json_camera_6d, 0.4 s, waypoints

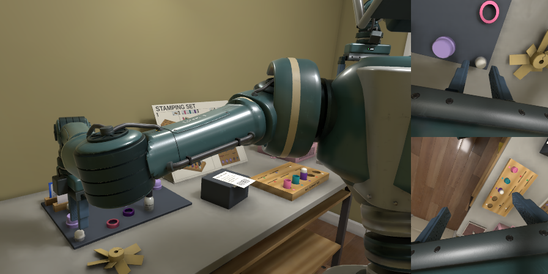R 462 -150 844, -5 97 24, -99 -7 8, 110. L -291 189 651, -5 97 25, 71 21 -68, 36. Base. Camera 414, 5 -97 -24
{"right": {"position": [0.462, -0.150, 0.844], "rotation": [-0.090, 0.236, -0.968, -0.995, -0.069, 0.075], "gripper": 0.110}, "left": {"position": [-0.291, 0.189, 0.651], "rotation": [0.705, -0.142, 0.695, 0.708, 0.208, -0.675], "gripper": 0.036}, "base": [0.000, 0.000, 0.000]}

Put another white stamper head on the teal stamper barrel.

{"right": {"position": [0.462, -0.150, 0.843], "rotation": [-0.090, 0.236, -0.968, -0.995, -0.069, 0.075], "gripper": 0.110}, "left": {"position": [-0.294, 0.218, 0.654], "rotation": [0.704, -0.136, 0.697, 0.708, 0.210, -0.674], "gripper": 0.036}, "base": [0.000, 0.000, 0.000]}
